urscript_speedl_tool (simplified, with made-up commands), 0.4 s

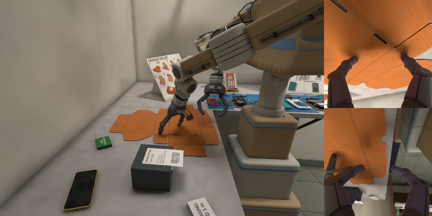R 222 345 756, -13 94 -32, 97 5 -23, 57, tips 0 -37 137, 0 36 137. L 35 394 730, -22 94 27, -76 1 -65, 98, tips 0 61 146, 0 -54 146. Base. Camera 412, 0 38 93, 100 1 0

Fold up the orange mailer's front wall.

right: speedl(in_tool([-0.017, 0.007, 0.085, 0.05, 0.03, -0.34]), a=5)
right: rq_move(138)
right: set_thumb([0.000, 0.000, 0.000])
right: set_index([0.000, 0.000, 0.000])
left: speedl(in_tool([0.001, 0.001, 0.000, 0.00, 0.00, 0.00]), a=5)
left: rq_move(58)
left: set_thumb([0.000, 0.000, 0.000])
left: set_index([0.000, 0.000, 0.000])
set_base([0.000, 0.000, 0.000])
